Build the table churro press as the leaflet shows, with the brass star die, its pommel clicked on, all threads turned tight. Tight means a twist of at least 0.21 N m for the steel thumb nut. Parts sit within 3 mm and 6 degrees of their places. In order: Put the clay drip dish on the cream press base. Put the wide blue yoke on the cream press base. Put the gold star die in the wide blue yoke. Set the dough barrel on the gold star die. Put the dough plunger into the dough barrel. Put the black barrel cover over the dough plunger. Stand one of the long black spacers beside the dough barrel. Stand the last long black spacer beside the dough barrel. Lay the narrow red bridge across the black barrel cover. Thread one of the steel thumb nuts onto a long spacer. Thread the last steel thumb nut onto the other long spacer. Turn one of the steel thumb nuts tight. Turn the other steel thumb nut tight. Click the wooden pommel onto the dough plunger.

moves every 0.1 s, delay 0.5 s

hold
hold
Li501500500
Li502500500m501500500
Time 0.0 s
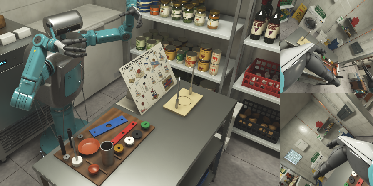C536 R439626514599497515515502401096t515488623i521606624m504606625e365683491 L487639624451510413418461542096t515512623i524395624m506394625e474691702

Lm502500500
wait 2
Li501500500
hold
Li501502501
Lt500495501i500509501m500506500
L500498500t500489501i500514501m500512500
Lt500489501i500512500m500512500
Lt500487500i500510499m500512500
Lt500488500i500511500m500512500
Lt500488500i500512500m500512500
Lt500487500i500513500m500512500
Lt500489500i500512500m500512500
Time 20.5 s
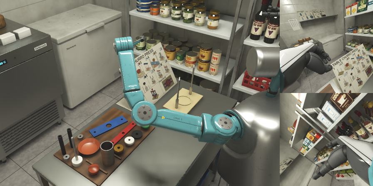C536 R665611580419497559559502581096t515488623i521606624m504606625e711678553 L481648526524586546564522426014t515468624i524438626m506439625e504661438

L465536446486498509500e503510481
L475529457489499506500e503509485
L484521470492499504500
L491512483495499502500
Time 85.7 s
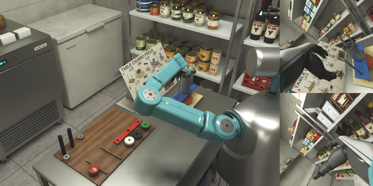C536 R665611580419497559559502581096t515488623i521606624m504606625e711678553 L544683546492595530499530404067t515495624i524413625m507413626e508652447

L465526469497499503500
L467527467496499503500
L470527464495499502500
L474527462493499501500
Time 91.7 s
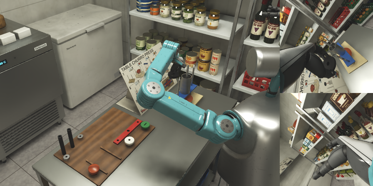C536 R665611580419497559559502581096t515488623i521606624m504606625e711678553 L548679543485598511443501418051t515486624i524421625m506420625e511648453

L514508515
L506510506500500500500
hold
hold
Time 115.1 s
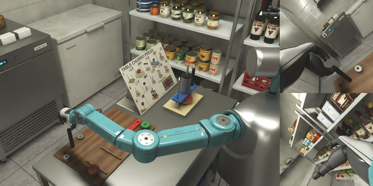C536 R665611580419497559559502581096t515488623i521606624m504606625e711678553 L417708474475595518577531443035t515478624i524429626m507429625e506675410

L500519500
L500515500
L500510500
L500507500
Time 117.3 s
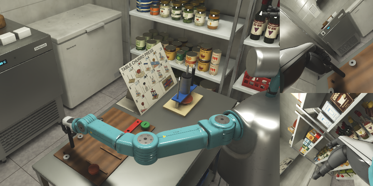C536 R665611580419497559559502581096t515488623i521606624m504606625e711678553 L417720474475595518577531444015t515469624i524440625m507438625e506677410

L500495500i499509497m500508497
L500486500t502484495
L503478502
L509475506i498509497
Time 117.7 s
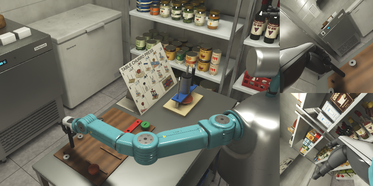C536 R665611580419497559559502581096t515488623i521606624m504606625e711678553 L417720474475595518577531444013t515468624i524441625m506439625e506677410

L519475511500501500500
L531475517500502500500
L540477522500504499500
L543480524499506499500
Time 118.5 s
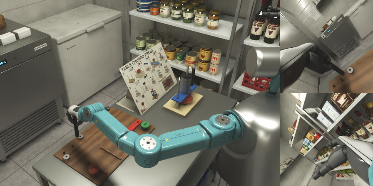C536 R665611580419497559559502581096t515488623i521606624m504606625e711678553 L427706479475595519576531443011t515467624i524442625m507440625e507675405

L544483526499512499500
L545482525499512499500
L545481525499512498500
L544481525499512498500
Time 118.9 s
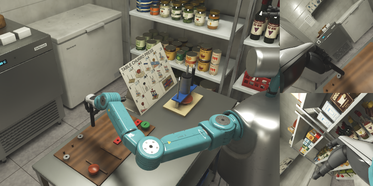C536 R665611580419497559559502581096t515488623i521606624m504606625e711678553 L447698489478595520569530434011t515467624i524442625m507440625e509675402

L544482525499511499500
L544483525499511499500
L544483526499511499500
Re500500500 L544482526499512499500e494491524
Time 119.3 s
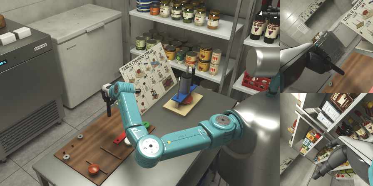C536 R665611580419497559559502581096t515488623i521606624m504606625e711678553 L466691499483596522558528423011t515467624i524442625m507440625e508674403

L544482525499512499500
L544482525499511499500
L545484525498511499500
L545484526499511500500
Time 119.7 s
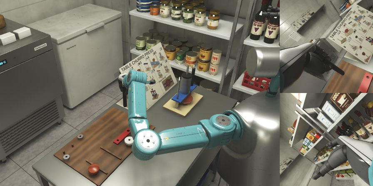C536 R665611580419497559559502581096t515488623i521606624m504606625e711678553 L485683509488597523545526414011t515467624i524442625m507440625e506673410

L544483525499511500500
Re500500500 L544482525499512499500e502484534
L544482525499511499500e504482534
L544483525499510500500e506484536
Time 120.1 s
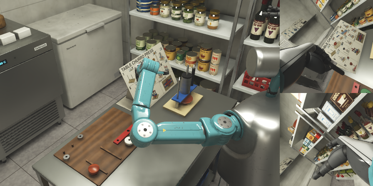C536 R665611580419497559559502581096t515488623i521606624m504606625e711678553 L504676520492597523530524408011t515467624i524442625m507440625e504669421

L545483525499509500500e509483538
L545484526500507499500t501484494i498508497
L543486525500505499500
L540491522500503500500
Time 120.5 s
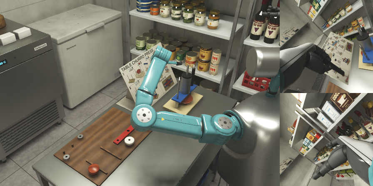C536 R665611580419497559559502581096t515488623i521606624m504606625e711678553 L524668530497598522514522404011t515467624i524442625m507440625e504664435

L532498518500502500500
L519505511
L509508505
hold
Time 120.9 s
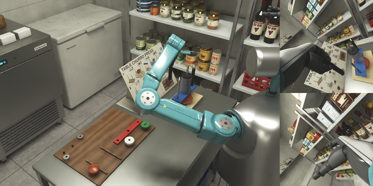C536 R665611580419497559559502581096t515488623i521606624m504606625e711678553 L543661540500598521503521402011t515467624i524442625m507440625e508656451

hold
hold
L500503500501500501500
L500506500
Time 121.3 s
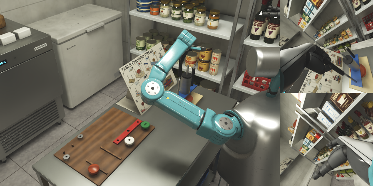C536 R665611580419497559559502581096t515488623i521606624m504606625e711678552 L555661546500598520500520402011t514467624i524442625m507440625e513653462

L500508500
L500508500
L500510500e498503497
L500514500e496504494
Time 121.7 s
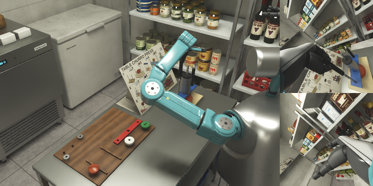C536 R665611580419497559559502581096t515488623i521606624m504606625e711678552 L555662546500598521500521402011t514467624i524442625m507440625e513653463

L500522500
L500531500
L500538500
L500541500
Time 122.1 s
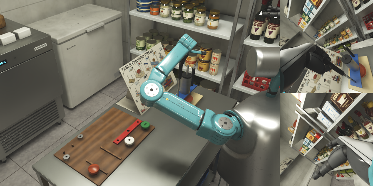C536 R665611580419497559559502581096t515488623i521606624m504606625e711678552 L555666546499598521500521402011t514467624i524442625m507440625e512655462

L500542500
L500541500
L500535500e496515495
L500527500e498510497
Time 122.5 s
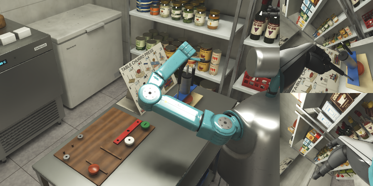C536 R665611580419497559559502581096t515488623i521606624m504606625e711678553 L555676546499598521500521402011t514467624i524442625m507440625e510658460

L500518500e499506498
L500511500
hold
L500501500
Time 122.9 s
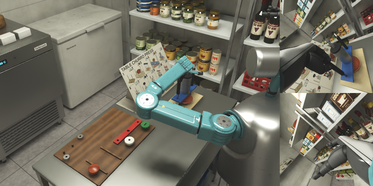C536 R665611580419497559559502581096t515488623i521606624m504606625e711678553 L555694546499598521500521402011t514467624i524442625m507440625e508667459

L500500500
hold
Lt501488496i499505498m499505498
Lt500496499i500502499m500502499
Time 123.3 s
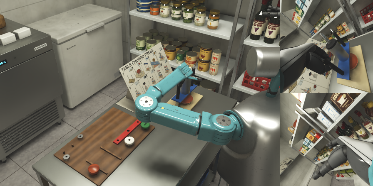C536 R665611580419497559559502581096t515488623i521606624m504606625e711678552 L555701546499598521500521402011t514467624i524442625m507440625e507670458

L500501500t500501500i500499500m500499500
L500500500t500501500i500499500
L500498500t500501500i500498500m500498500
L500490500t500502500i500497500m500497500
L500481500t500505500i500492500m500494500
L500469500t501511500i500487500m500489500
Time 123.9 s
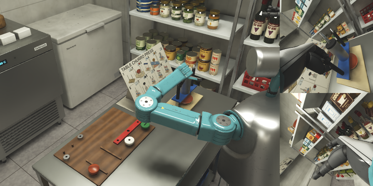C536 R665611580419497559559502581096t515488623i521606624m504606625e711678552 L555701546499598521500521402011t514467624i524442625m506440625e507670458

L500463500t501512500i500487500m500488500
L499467500
L494476500500500501500
L484489498501499502500
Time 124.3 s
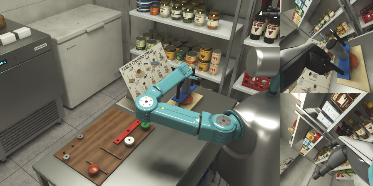C536 R665611580419497559559502581096t515488623i521606624m504606625e711678552 L555699546499598521500521402016t514469624i524440625m506438625e507670458

L473501496501497503500
L462513494502494503500e492508477
L456520493504490503500e491512472
L454522492505487503500e492515472
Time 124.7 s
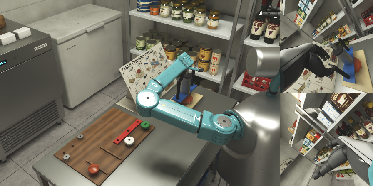C536 R665611580419497559559502581096t515488623i521606624m504606625e711678552 L555686546499598521500521402040t515481624i524426625m506426625e509664459

L454523491506485503500e494514473
L454524489506484502500e496513474
L454525487505484501500e497513474
L456525484503483500500e498511476
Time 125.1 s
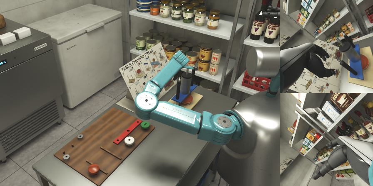C536 R665611580419497559559502581096t515488623i521606624m504606625e711678552 L545685545495597523504523403043t515482624i524425625m506424625e507665453

L458526480502483499500
L462527476501484499500
L465528473500484498500
L469528470499484496500
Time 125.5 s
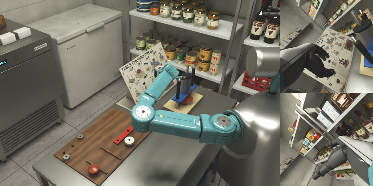C536 R665611580419497559559502581096t515488623i521606624m504606625e711678553 L525695542486595529523532408043t515482624i524425625m506424625e503671441

L473527468497484493500
L477524468494485491500
L481522468492487489500
L484522467491488489500
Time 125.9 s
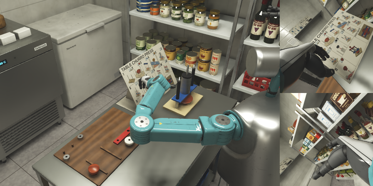C536 R665611580419497559559502581096t515488623i521606624m504606625e711678553 L506706534480594528545534417043t515482624i524425625m506424625e503675431

L485523465491489490500
L487524464491491492500
L490525467493494494500
L493523477495496496500
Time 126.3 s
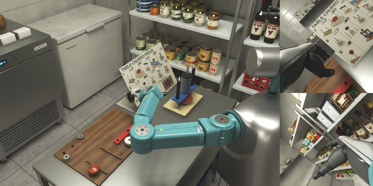C536 R665611580419497559559502581096t515488623i521606624m504606625e711678553 L494717521484597519565525428043t515482624i524425625m506424625e503677422

L496518487
L499510495
hold
hold
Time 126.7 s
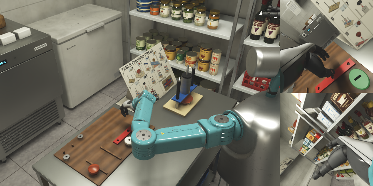C536 R665611580419497559559502581096t515488623i521606624m504606625e711678553 L488727506496600505578506438043t515482624i524425625m506424625e505677415

hold
L500502500
L500505500
L500506500
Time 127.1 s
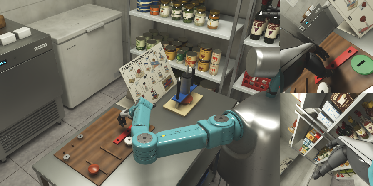C536 R665611580419497559559502581096t515488623i521606624m504606625e711678553 L486735499499600500580501440043t515482624i524425625m506424625e506678411

L500506500
L500505500
L500505501
L500505501
L500506500
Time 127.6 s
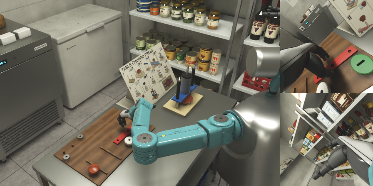C536 R665611580419497559559502581096t515488623i521606624m504606625e711678553 L486736499499600500580501440043t515482624i524425625m506424625e505678411

L500506500
L500506500
L500505500
L500505500
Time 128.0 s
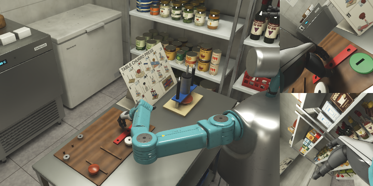C536 R665611580419497559559502581096t515488623i521606624m504606625e711678553 L486738499499600500580501440043t515482624i524425625m506424625e505678412

L500505500
L500505500
L500500500
hold
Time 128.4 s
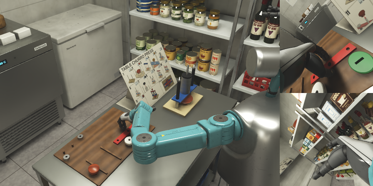C536 R665611580419497559559502581096t515488623i521606624m504606625e711678553 L486740499499600500580501440043t515482624i524425625m506424625e505679412

hold
hold
hold
hold
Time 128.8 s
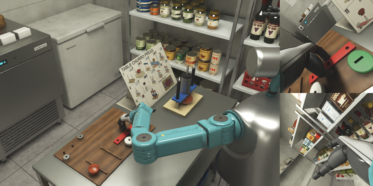C536 R665611580419497559559502581096t515488623i521606624m504606625e711678553 L486742499499600501580501440043t515483624i524425625m506424625e505679412

Lt500497500i500502500m500502500
Lt500495500i500504500m500504500
hold
Lt500496500i500504500m500504500
Lt500496500i500503500m500504500
Li500504500m500504500
Lt500496500m500504500
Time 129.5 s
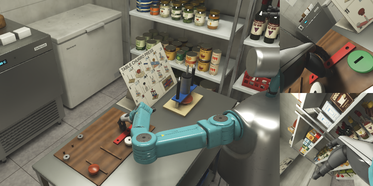C536 R665611580419497559559502581096t515488623i521606624m504606625e711678553 L486742499499600500580501440041t515482624i524426625m506425625e505679412

Lt500496500i500503500m500504500
Lt500496500i500504500m500504500
Li499501500m500501500
Lt501488497i499504499m500504498
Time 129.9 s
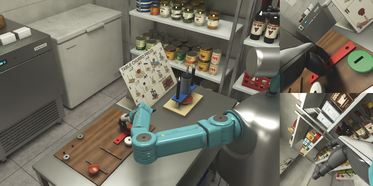C536 R665611580419497559559502581096t515488623i521606624m504606625e711678553 L486742499499600500580501440032t515477624i524430625m506430625e505679412

Lt502479494i498508498m499508497
L500499500t502477493i499510497m499510496
L500490500t502477493i499511497m499511496
L501479501i499512497m500512496
L504465505
L508456511
L514454519
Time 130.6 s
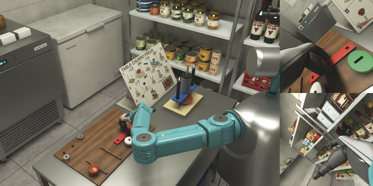C536 R665611580419497559559502581096t515488623i521606624m504606625e711678553 L486742499499600500580501440026t515473624i524433625m506433625e505679412

L520457526
L526462532500501500500
L529466535
L532469535e496493545
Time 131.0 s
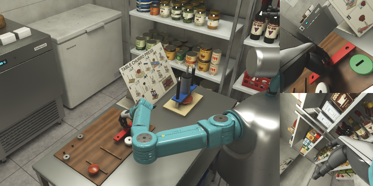C536 R665611580419497559559502581096t515488623i521606624m504606625e711678553 L486733500499600501580501440025t515473624i524434625m506434625e505678412

L534470534e499489545
L535471533e503487547
L536471532500501500500
L536471532
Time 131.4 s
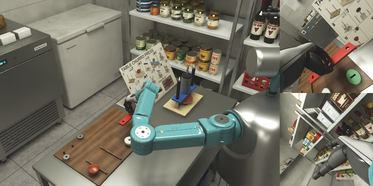C536 R665611580419497559559502581096t515488623i521606624m504606625e711678553 L495715510499600501580501440025t515473624i524434625m507434625e503677422

L535471533
L535471534
L535472534500501500500e521475542
L535473535e525467537
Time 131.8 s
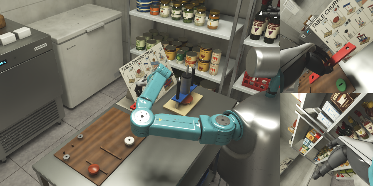C536 R665611580419497559559502581096t515488623i521606624m504606625e711678553 L509703524499600501580501440025t515473624i524434625m507434625e503673442

L535473535e529464534
L538474532e532470533
L541476529e535471529
L544479526501501500500e537475528
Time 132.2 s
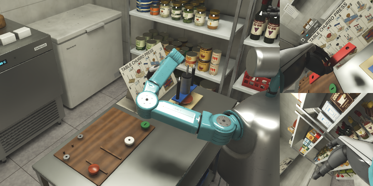C536 R665611580419497559559502581096t515488623i521606624m504606625e711678553 L525691538499600500579501439025t515473624i524434625m507434625e510667462

L546482523e538476523
L546488519e538481522
L542493514e533489519
L529503509e521498514
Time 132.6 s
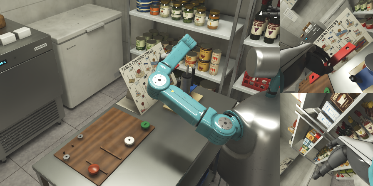C536 R665611580419497559559502581096t515488623i521606624m504606625e711678553 L540679552499600500579501439025t515473624i524434625m507434625e522653477

L515509505e508503507
L505508502e501503502
L502503500
hold
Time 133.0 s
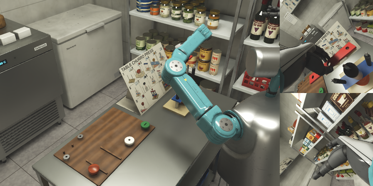C536 R665611580419497559559502581096t515488623i521606624m504606625e711678553 L560672561499600500578501438025t515473624i524434625m507434625e539643487

hold
L499503500500499499500
L498506500500498499500
L499507500
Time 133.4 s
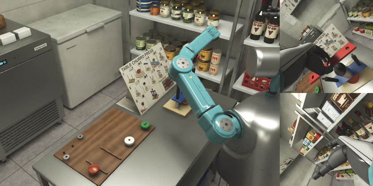C536 R665611580419497559559502581096t515488623i521606624m504606625e711678553 L568674563499600501578501438025t515473624i524434625m507434625e544643491

L500507500
L500508500
L500509500
L500513500
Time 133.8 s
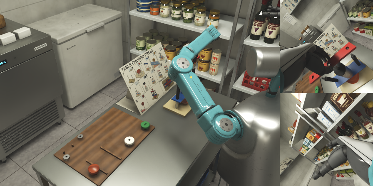C536 R665611580419497559559502581096t515488623i521606624m504606625e711678553 L568675563499600501579501438025t515473624i524434625m507434625e544643491

L500516500
L499514500
L500510500
L500508499
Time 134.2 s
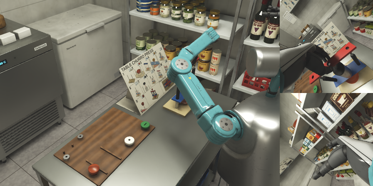C536 R665611580419497559559502581096t515488623i521606624m504606625e711678553 L568678563500600501579501439025t515473624i524434625m507434625e543645491

L500508499
L500510500
L500512500
L500511500e498503500
